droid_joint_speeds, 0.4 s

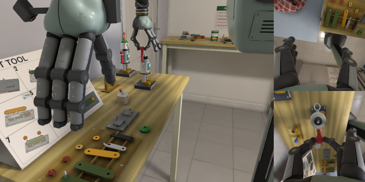R joints 123 51 -125 115 -74 15 -25, 479 -292 1072, 0 0 -100, -100 9 0, 17, tips 0 -18 145, 23 85 143, 0 16 146, -23 77 145. L joints 5 124 -3 129 -69 27 -138, 356 431 1147, 0 0 -100, 0 -100 0, 126, tips 0 76 145, 23 -74 147, 0 -74 147, -23 -74 147. Torso joints 817. Base. Camera 202 685 1269, 28 -88 -39, -96 -30 -1

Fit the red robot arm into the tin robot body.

[-0.04, 0.00, -0.01, 0.00, 0.03, -0.05, 0.01, 0.98, 0.000, 0.000, 0.000, 0.000, 0.000, 0.000, 0.000, 0.000, 0.000, 0.000, 0.000, 0.000, 0.00, 0.00, 0.00, 0.00, 0.00, 0.00, 0.00, 0.00, 0.000, 0.000, 0.000, 0.000, 0.000, 0.000, 0.000, 0.000, 0.000, 0.000, 0.000, 0.000, 0.000, 0.000, 0.000, 0.000]
